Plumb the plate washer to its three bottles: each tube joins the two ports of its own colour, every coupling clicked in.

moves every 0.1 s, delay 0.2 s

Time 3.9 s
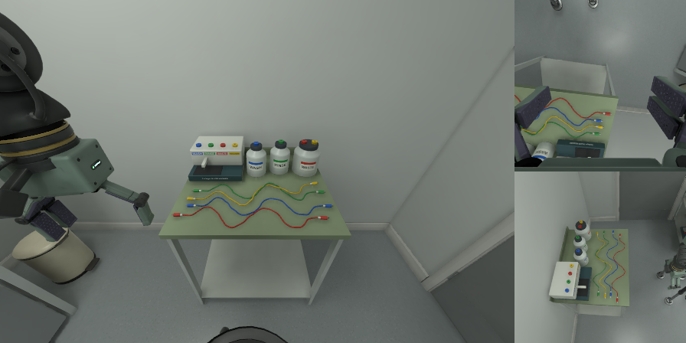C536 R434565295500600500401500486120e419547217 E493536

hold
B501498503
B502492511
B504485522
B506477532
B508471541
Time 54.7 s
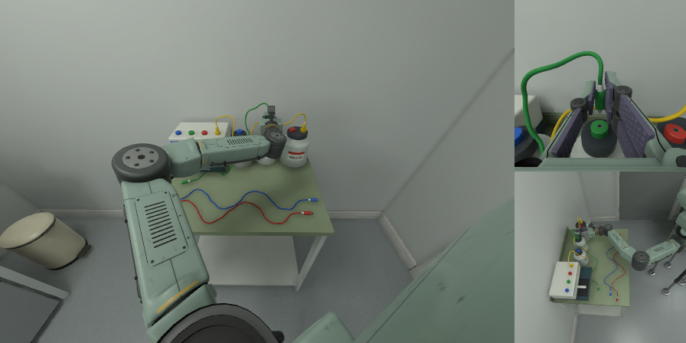C541 R508581430496502600600499504012e439563316 E470541

hold
R499505501
R499511501500501500500
R500513501
R500512500
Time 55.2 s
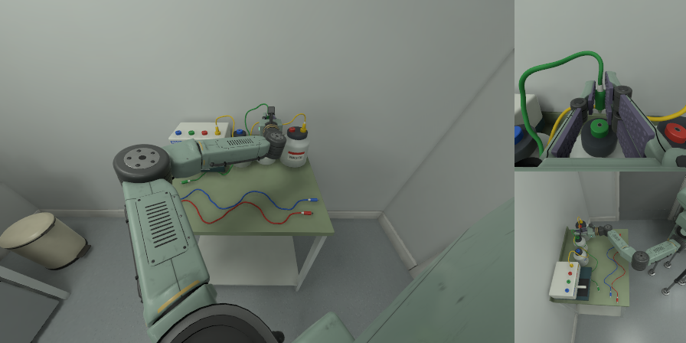C541 R508584430497502600600499503012e439565316 E470541

R500510500
R500509500
R500508500
R500510501499500500500e501502501
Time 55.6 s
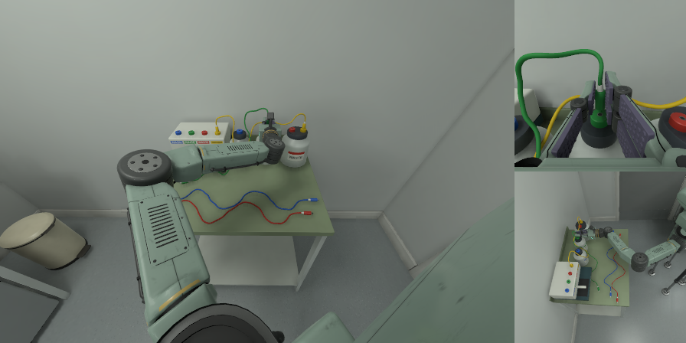C541 R508588430497502600600499503012e439568317 E470541

R500515501497500500500e501502501
R500520501e500505501
R500523502496500499500
R499525502495500499500
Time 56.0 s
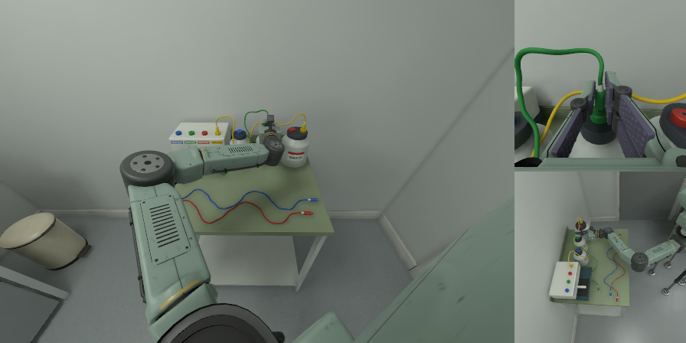C541 R508590431497501600600499503012e439569318 E470541

R499522502495500500500
R499521502
R500516502496500500500
R500510501497500500500
R500505501498500500500
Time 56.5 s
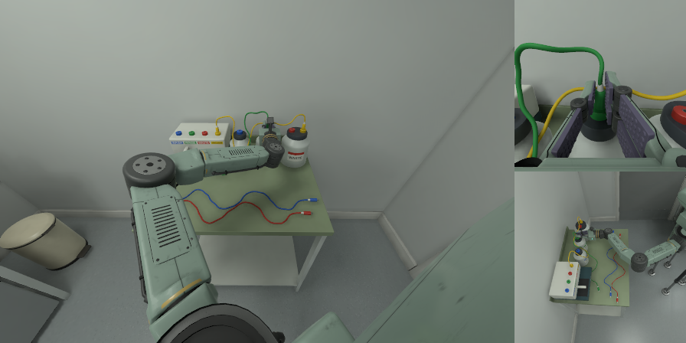C541 R508590431497501600600499503012e439570318 E470541

R499501501499500500500
R499499501
R500498501
hold
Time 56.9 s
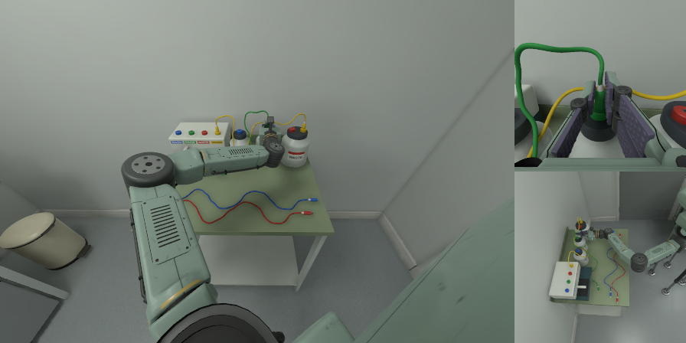C541 R508590430497501600600499503012e439569317 E470541

hold
R500498500501500500514
hold
R500498500500500500500
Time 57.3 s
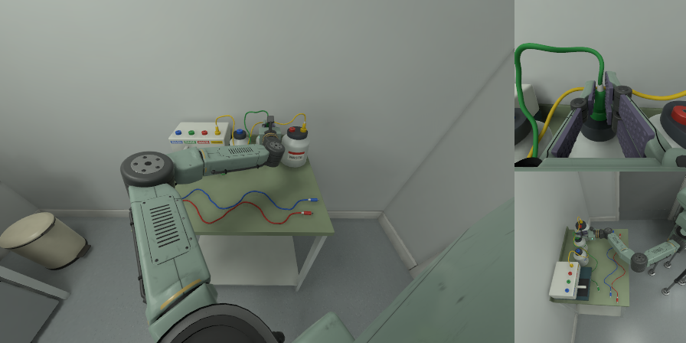C541 R508590430497502600600499503013e439569317 E470541

hold
R500501500
hold
R500501497
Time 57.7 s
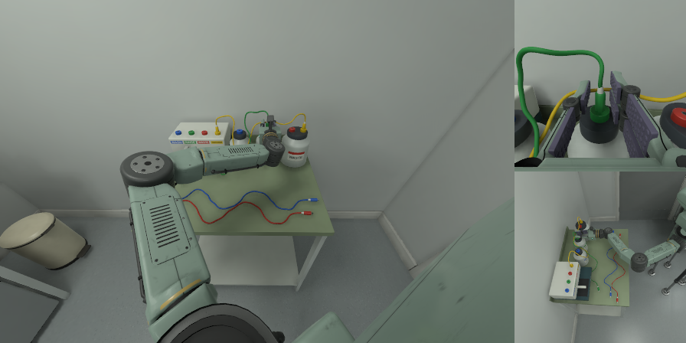C541 R508589430497502600600499503026e439569317 E470541

R500500490
R498498480500503500500
R496497469500507500500
R491496465499514500500
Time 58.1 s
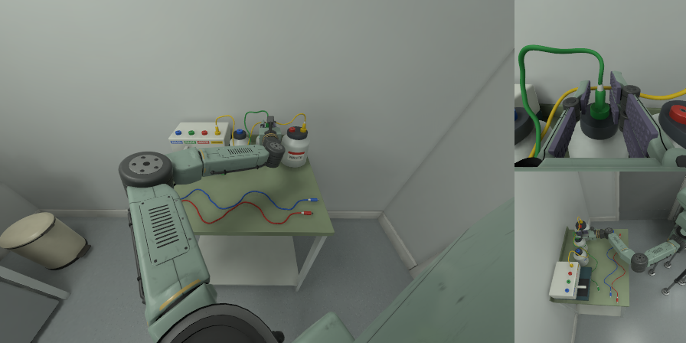C541 R508589427497502600600499503026e436568315 E470541

R487495466498522500500e454489452
R481496469497527501500e453490443
R476499471494529503500e458494440
R471500474492529504500
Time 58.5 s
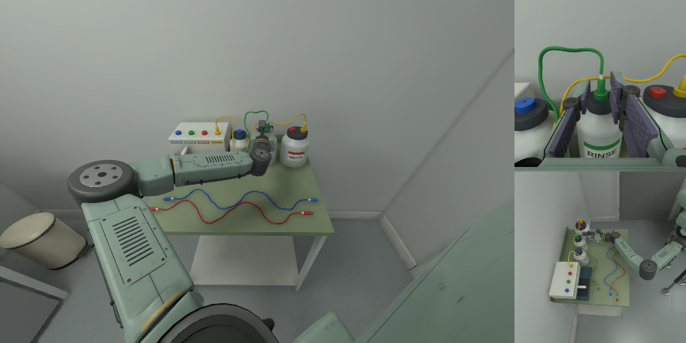C541 R504587412522504597597498478026e418564296 E470541

R467501477490527506500
R462503479488525509500
R459505481487523511500
R455507484486521513500
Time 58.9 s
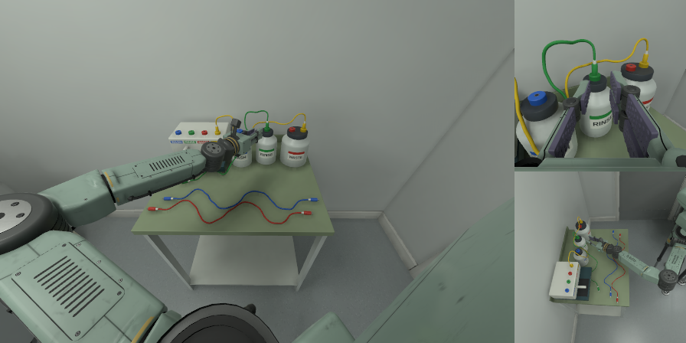C541 R491588401558519579581500441026e408559276 E470541

R454508486486518515500
R452509488486516518500e510482508
R453511490486514520500e508495515
R452515492486512521500e507503518
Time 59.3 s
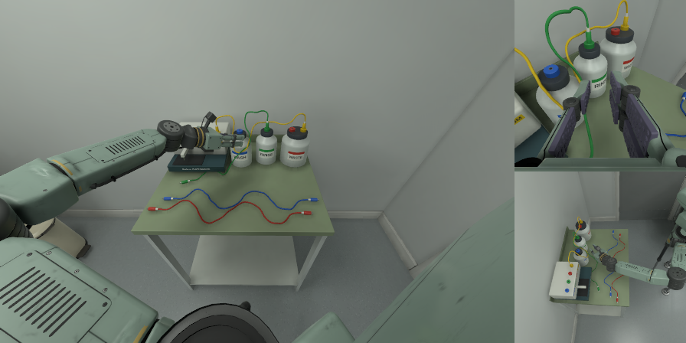C541 R471591394571546553560500420026e410551274 E470541

R451517493487510523500e509503521
R453519494488508524500e511501522
R453520495488506525500e513498524
R455523497488504525500e514499524
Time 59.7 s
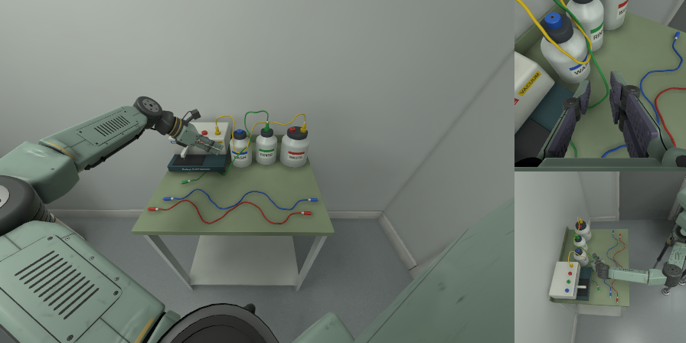C541 R448598390555579528544500410026e414552283 E470541

R456526498488503525500e514502524
R459530498489503525500e515500523
R462535499490502526500
R469536499491501522500
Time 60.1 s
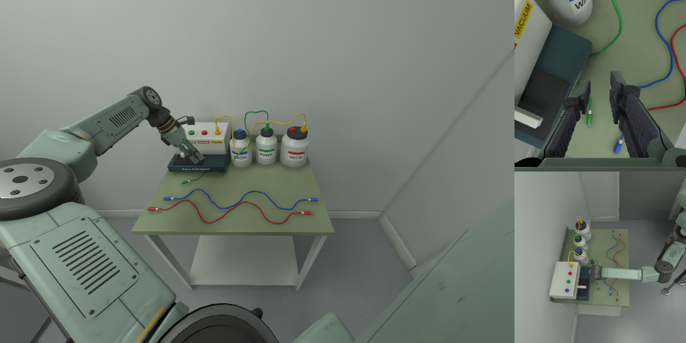C541 R429610389525596510539500408026e419552292 E470541

R480534500494500515500
R488528500497500509500
R495520500
R499511500
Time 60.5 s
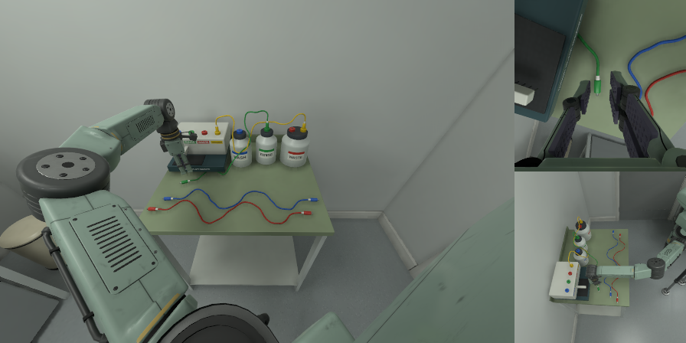C541 R420624388501600500538500408026e423555298 E470541

R500505500
hold
hold
R499506500500501501500
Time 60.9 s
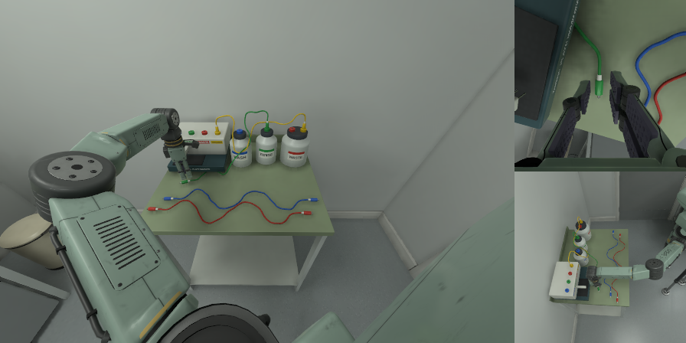C541 R419627388500600500538500408026e423556298 E470541

R498513501500503501500
R498520501
R498523500
R499518499
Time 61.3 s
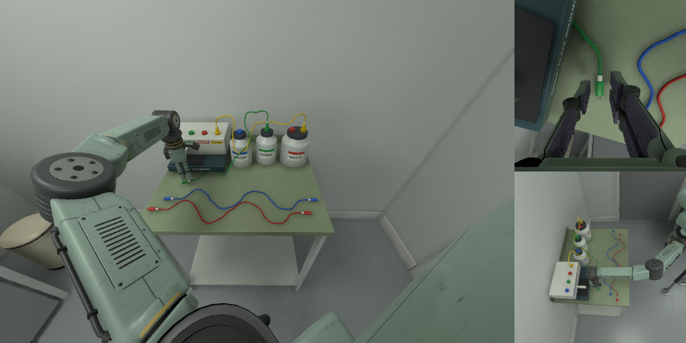C541 R418632388500600500536500407026e422558299 E470541

R500511500
R500505500
hold
R500501500500500500474
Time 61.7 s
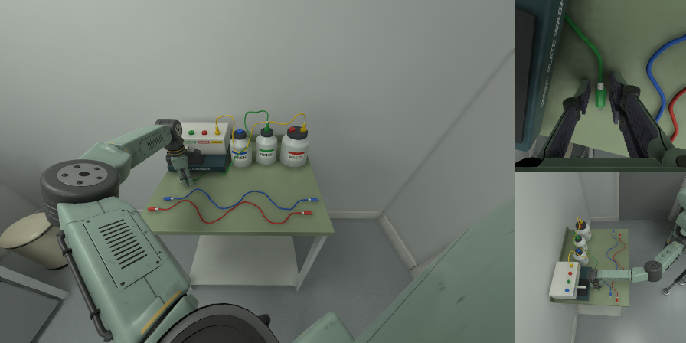C541 R418638388500600500536500407026e421561299 E470541

hold
hold
hold
hold
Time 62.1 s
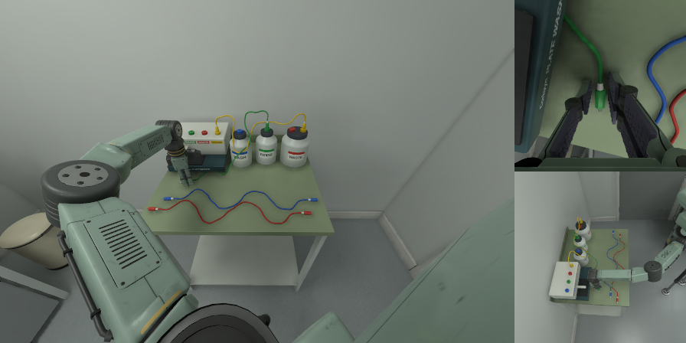C541 R418638388500600500536500407015e421561299 E470541

hold
hold
hold
hold
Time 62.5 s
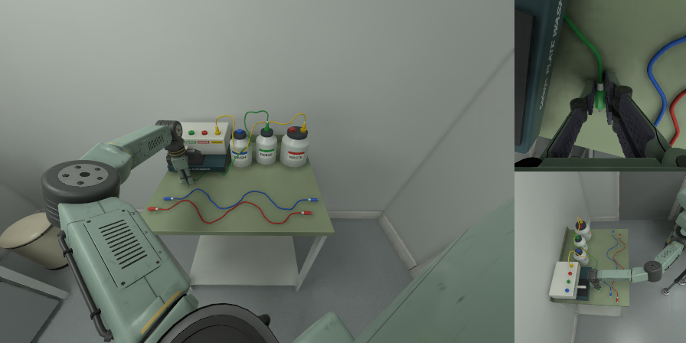C541 R418638388500600500536500407012e421561299 E470541

hold
R500494500
R500485501500499499500
R500473503502495495500
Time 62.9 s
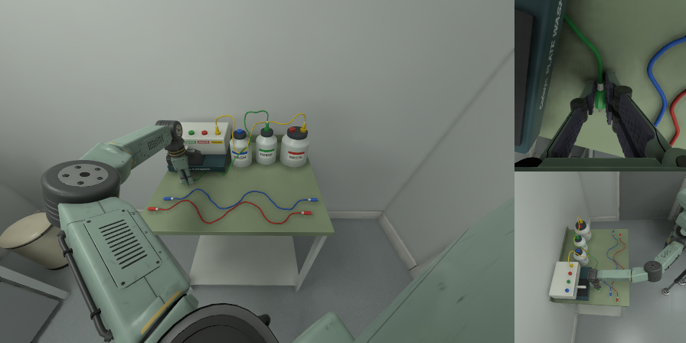C541 R418637388500600500536500407012e422561299 E470541

R501465505505491489500
R501462508508487484500
R500462510510484481500
R500465512512483480500e487499482
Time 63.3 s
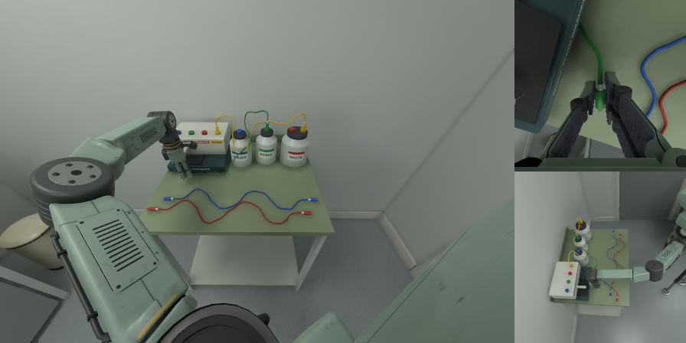C541 R419625390511599506545501411012e420558296 E470541

R500468513514482481500
R501472514515482482500
R500474515517482482500
R499476516518482484500
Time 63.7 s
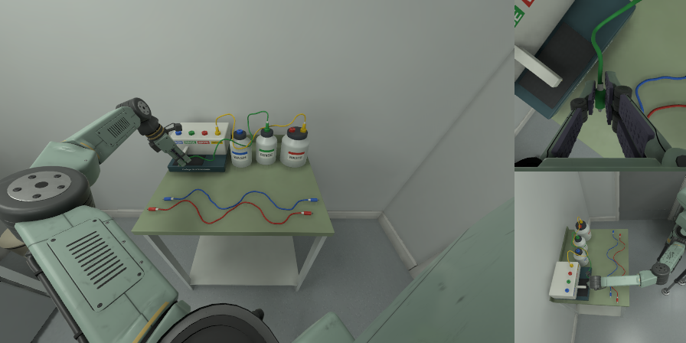C541 R419609396535588534569500428012e414559287 E470541

R499478517519482485500
R500480518520482486500
R499480519521482488500
R498482520521482490500
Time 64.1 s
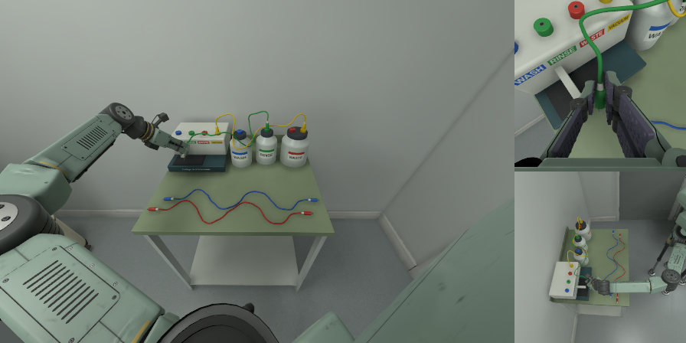C541 R418599404539565566586499450012e406563274 E470541

R498484521522482491500
R499486523523482492500
R499487526523483494500
R499490531523483496500
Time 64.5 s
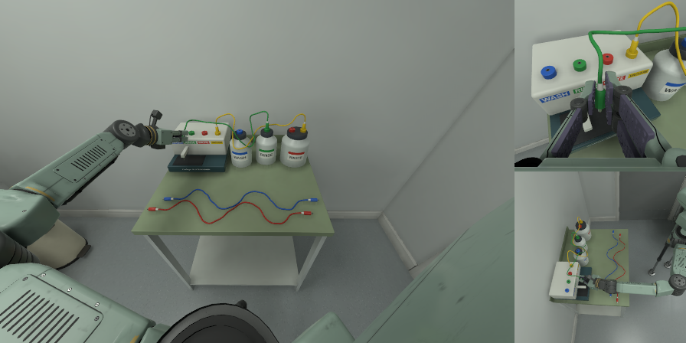C541 R417592412527538588596499472012e403566267 E470541

R499493533521484498500e515484532
R499497534516488499500e516494536
R499500532509492500500e514505534
R501502525e510509525
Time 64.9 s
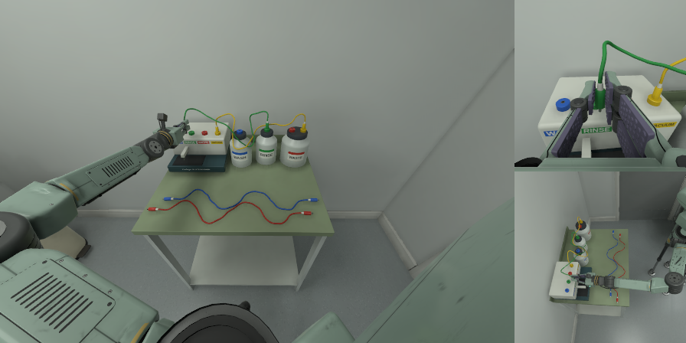C541 R417588425505506600600498495012e408563278 E470541

R501503516e507506516
R501502508
hold
hold
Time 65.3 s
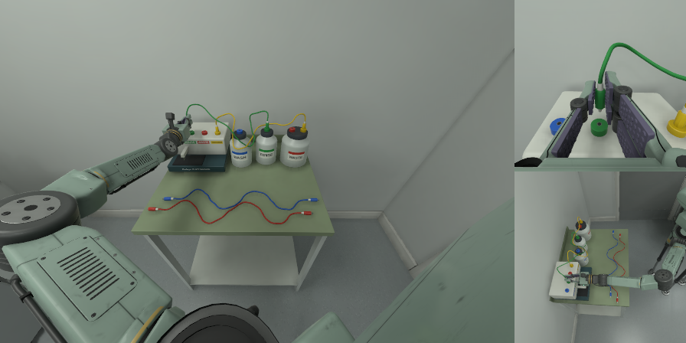C541 R416588435501501600600498499012e411566286 E470541

hold
R500505500501500500500
R500510499502499500500
R499512499
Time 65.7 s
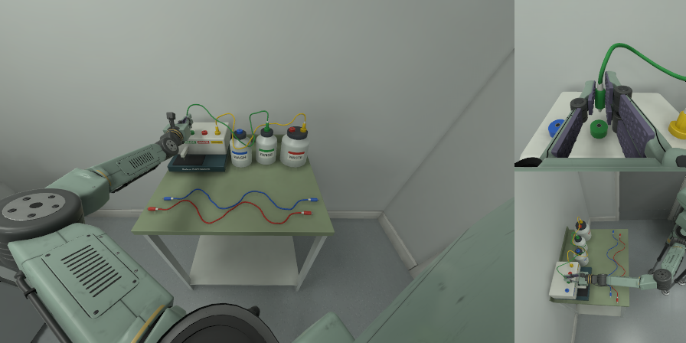C541 R417590435500500600600499500012e411567286 E470541

R500511500
R500508500
R500508500
R500509500499500500500
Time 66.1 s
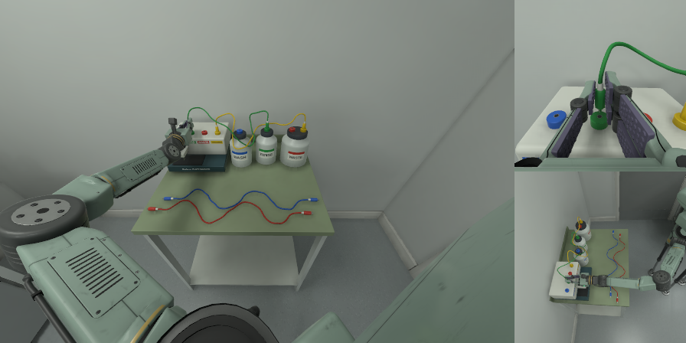C541 R417594435500499600600499500012e411570286 E470541

R499511501498500500500
R500514501
R500520501497500500500
R500524502495501500500
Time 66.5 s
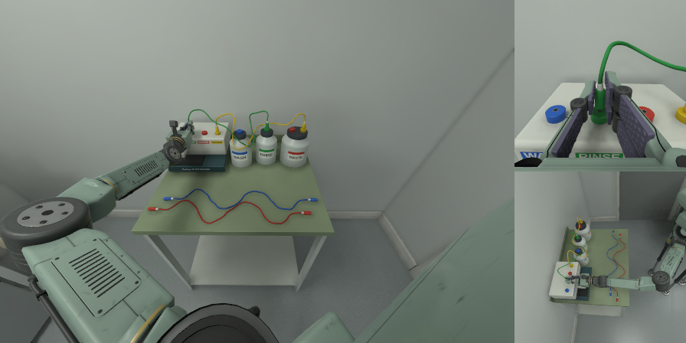C541 R416596435499499600600499501012e410573287 E470541

R500525502
R500526502
R500524502495500499500
R499519501495500499500
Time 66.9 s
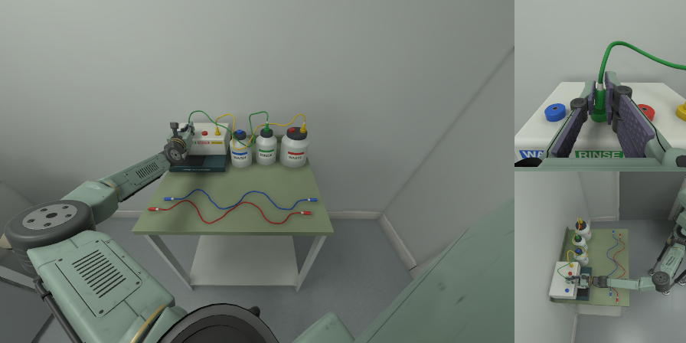C541 R416597436500499600600500500012e410575288 E470541

R500513501497500499500
R500508500
R500504500498501500500
R500502500499501500500
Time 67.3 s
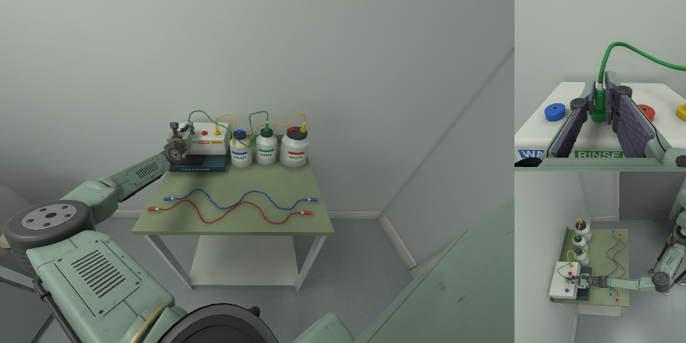C541 R416597435499499600600499501012e410573287 E470541

R500501500
hold
hold
R500508500499500500500
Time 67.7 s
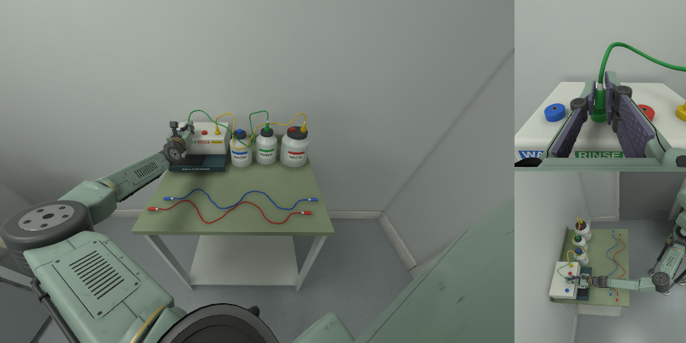C541 R416596435500499600600499500012e410574286 E470541

R500515501497500500500
R500522501495500500500
R499529502494500499500
R499530502
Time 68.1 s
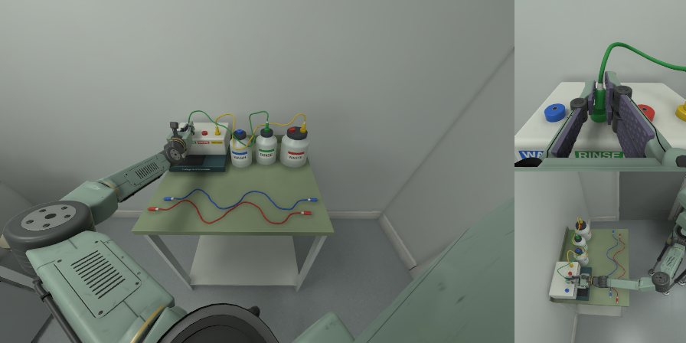C541 R416597436500499600600500500012e410574288 E470541

hold
R500524501494500500500
R500523501
R500516501496501499500e501495500
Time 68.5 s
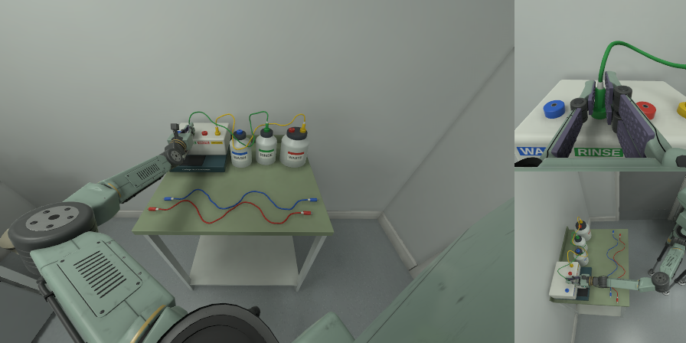C541 R416598436499499600600499501012e410575288 E470541

R500508500497501499500e500495500
R500503500498500500500e500495500
R500499500500500500500e500496498
R500497500e500497499
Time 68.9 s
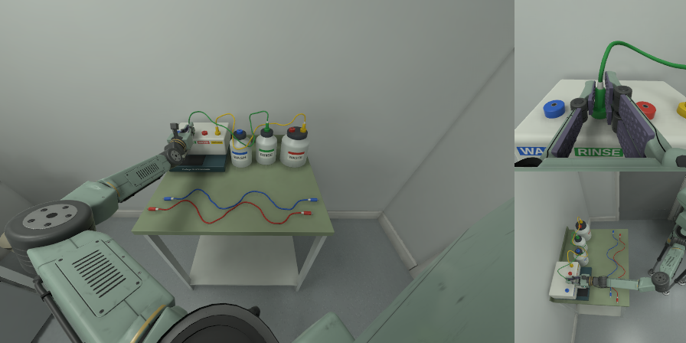C541 R416598435500500600600499500012e410574287 E470541

R500495500
hold
hold
R500499499500500500500
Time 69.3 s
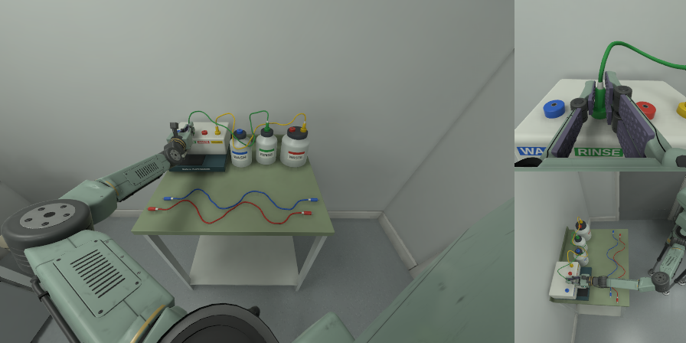C541 R417598435500500600600498500012e410573286 E470541

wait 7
R500499500500500500514
hold
hold
hold
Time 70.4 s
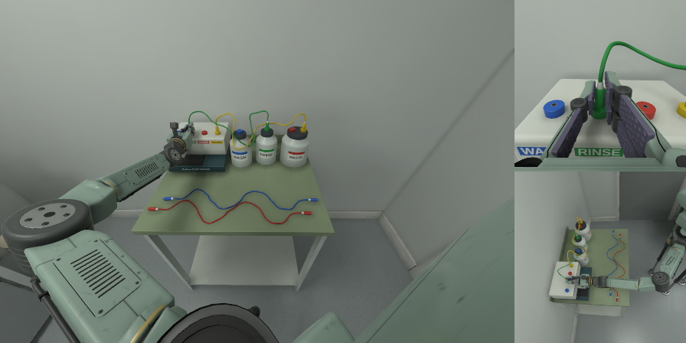C541 R416598435500500600600498500015e410573287 E470541

hold
hold
R500500498
R500498492501500500500
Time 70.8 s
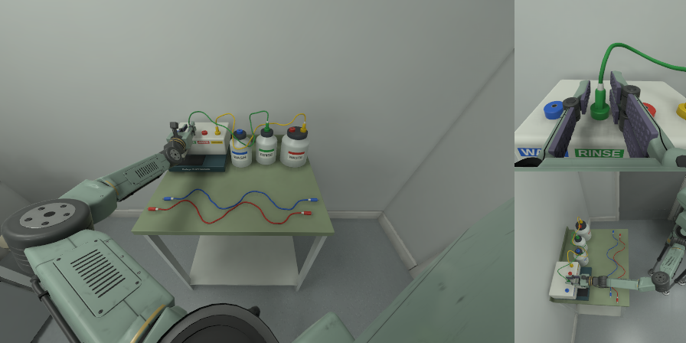C541 R416598435500500600600498500026e410573287 E470541

R502496485501499501500
R505495474500496500500
R509494466499492500500
R514495466497486500500
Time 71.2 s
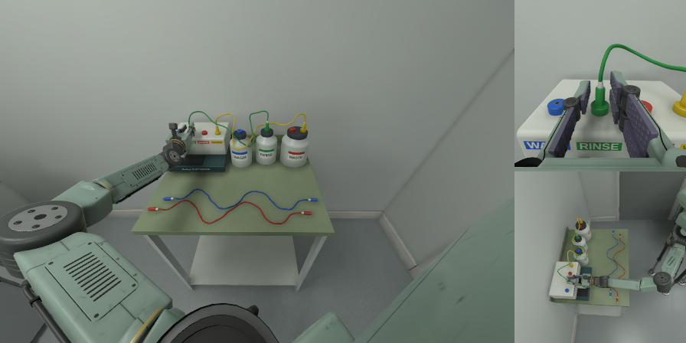C541 R417596430499499600600499501026e409567282 E470541

R517497469495480499500e519451502
R522498471493476498500e518467507
R526499471491475497500e514483511
R532499471489476496500e510499517
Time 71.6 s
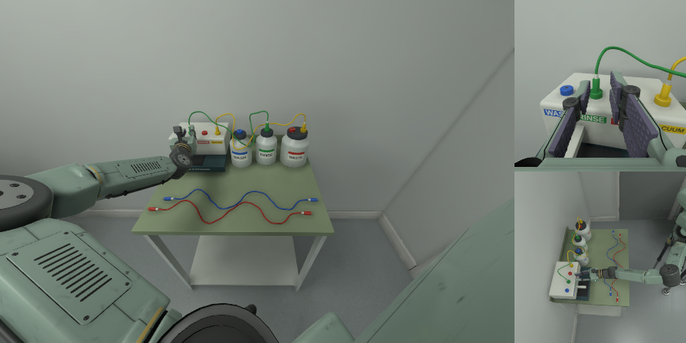C541 R424594415475505597597498525026e415547281 E470541

R536500473489477494500e508512524
R540501474489477492500e509525533
R540501475489478492500e514527538
R544502475488479490500e525518542
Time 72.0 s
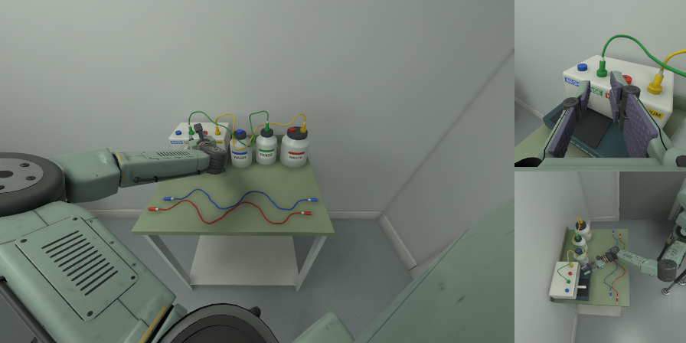C541 R440594401441524577579498561026e418551290 E470541

R546502476489480489500
R548502478490480488500
R549503479490481487500e541496535
R551504479491482486500e544483527
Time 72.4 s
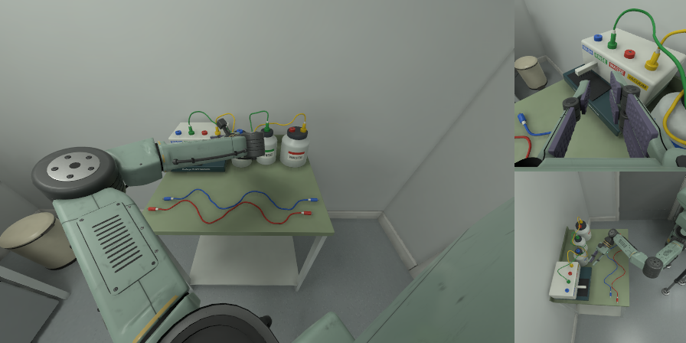C541 R459594391427545552558499582026e430557307 E470541

R552503479493483485500e542482521
R553505480493485484500e539485517
R552507482494486483500e535488514
R554508482494486483500e531495513
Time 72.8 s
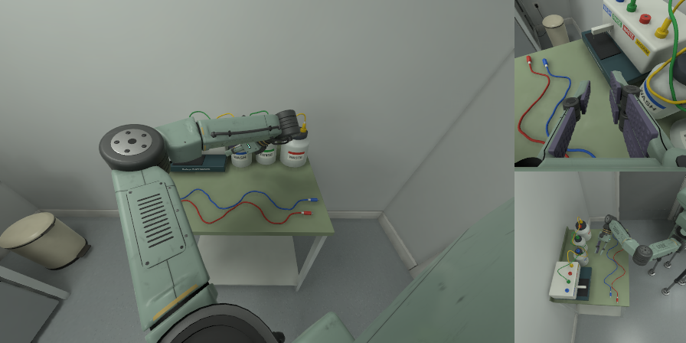C541 R479596383429563530538499592026e448550317 E470541

R553509483495487483500e525503512
R553511484496489482500e522504510
R555512484497490481500e520500507
R555513484498490481500e515505507
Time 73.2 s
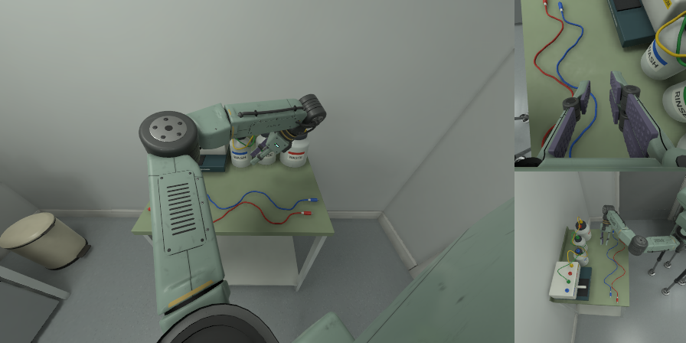C541 R505600374446583510517499599026e460549322 E470541

R554515485498491481500e512513509
R552519487498492481500e509518510
R552522488499493481500e506521509
R549527489500494481500e502524508
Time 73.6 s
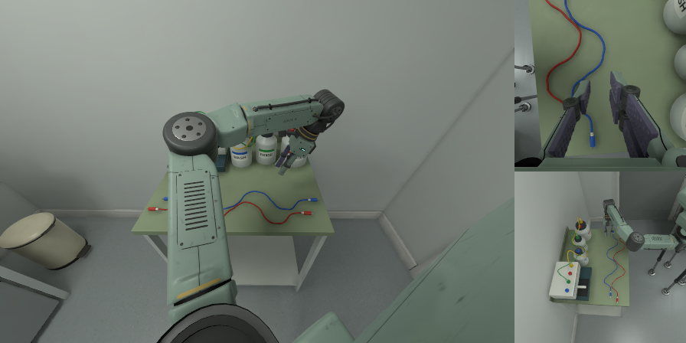C541 R529607367470595501503500600026e467553326 E470541

R545531490501496481500e497527507
R534532493501498485500e496526506
R523532496501499490500e498523505
R513526498500499494500e498517503
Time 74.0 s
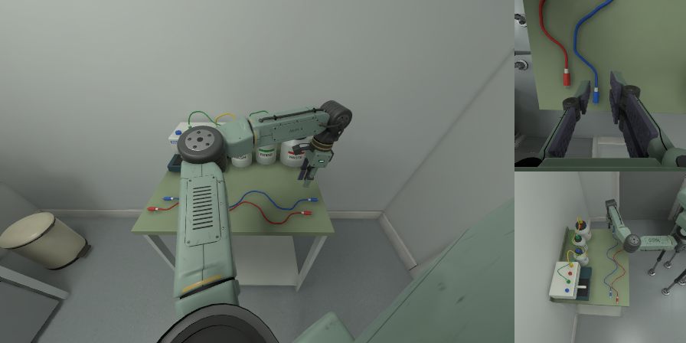C541 R546618363493600500497500600026e467564329 E470541

R504517500
R500508501
R500503500
hold
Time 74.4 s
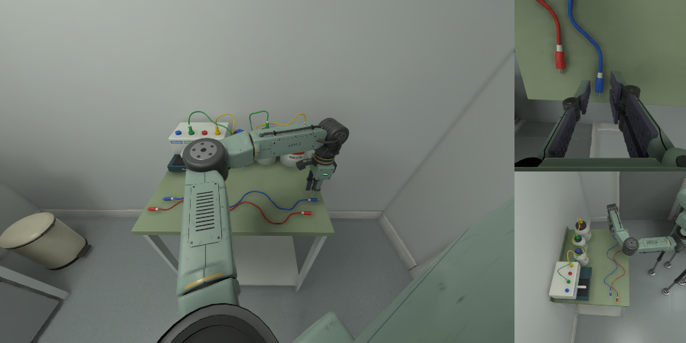C541 R551628362499600500495500600026e467569330 E470541

R500500500
hold
R500505500501502500500
R500511500501504499500
